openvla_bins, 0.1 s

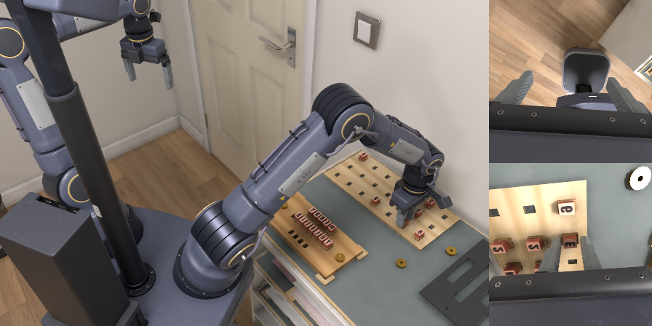R 428 148 1178, 6 73 68, -81 43 -40, 29. L -258 -227 1214, 5 73 68, 91 25 -33, 110. Base. Camera 984, -5 -73 -68

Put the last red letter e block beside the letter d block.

128 129 129 128 128 128 67 128 128 128 128 128 128 255 128 128 128
